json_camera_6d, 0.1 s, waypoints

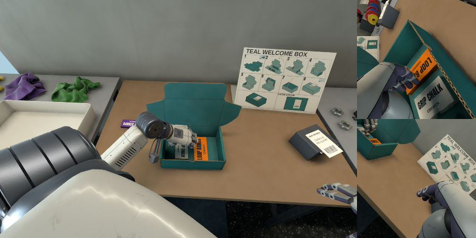R 426 255 457, -5 47 88, -23 -86 45, 96, tips 15 -12 123, 21 106 124, 4 107 125, -13 107 121, -28 104 102. L 14 110 714, 1 39 92, -100 -2 2, 67, tips 15 -6 124, 21 -87 125, 4 -88 125, -12 -88 121, -27 -91 109. Base. Head 40 50. Camera 669, 0 -64 -77
{"right": {"position": [0.426, 0.255, 0.457], "rotation": [-0.972, 0.182, -0.148, -0.230, -0.862, 0.451], "gripper": 0.096, "thumb": [0.015, -0.012, 0.123], "index": [0.021, 0.106, 0.124], "middle": [0.004, 0.107, 0.125], "ring": [-0.013, 0.107, 0.121], "little": [-0.028, 0.104, 0.102]}, "left": {"position": [0.014, 0.110, 0.714], "rotation": [-0.028, 0.922, -0.385, -1.000, -0.022, 0.019], "gripper": 0.067, "thumb": [0.015, -0.006, 0.124], "index": [0.021, -0.087, 0.125], "middle": [0.004, -0.088, 0.125], "ring": [-0.012, -0.088, 0.121], "little": [-0.027, -0.091, 0.109]}, "base": [0.000, 0.000, 0.000], "head": [0.697, 0.872]}

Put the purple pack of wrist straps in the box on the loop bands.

{"right": {"position": [0.426, 0.255, 0.458], "rotation": [-0.973, 0.175, -0.149, -0.224, -0.861, 0.456], "gripper": 0.096, "thumb": [0.015, -0.011, 0.123], "index": [0.022, 0.106, 0.124], "middle": [0.004, 0.107, 0.125], "ring": [-0.012, 0.107, 0.121], "little": [-0.028, 0.104, 0.103]}, "left": {"position": [0.013, 0.074, 0.671], "rotation": [-0.028, 0.921, -0.388, -1.000, -0.023, 0.017], "gripper": 0.067, "thumb": [0.015, -0.006, 0.124], "index": [0.021, -0.088, 0.125], "middle": [0.004, -0.088, 0.125], "ring": [-0.012, -0.089, 0.121], "little": [-0.027, -0.091, 0.109]}, "base": [0.000, 0.000, 0.000], "head": [0.689, 0.872]}
